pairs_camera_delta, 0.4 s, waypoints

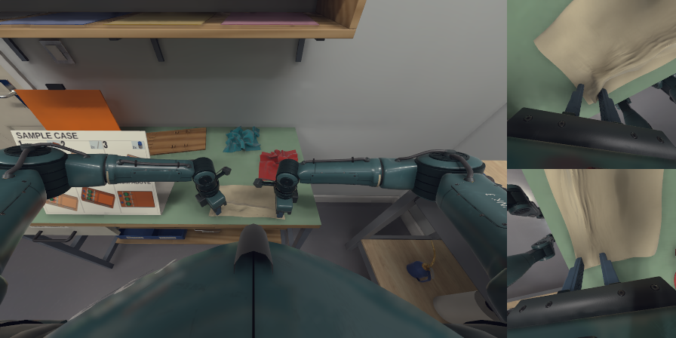R 96 150 618, 0 67 74, 5 -74 67, 30. L -141 144 623, -1 66 75, 66 57 -49, 28. Base. Head 0 48. Camera 575, 0 -67 -74

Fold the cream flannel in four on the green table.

R: position x=+1 y=+5 z=-4 rotation rx=-0.2 ry=-0.1 rz=+0.1 grip=+10 | L: position x=-2 y=+4 z=-3 rotation rx=-0.7 ry=+0.2 rz=+0.4 grip=+8 | base forward=+0 left=+0 turn_left=+0.0 | head pan=+0.1 tilt=+0.0
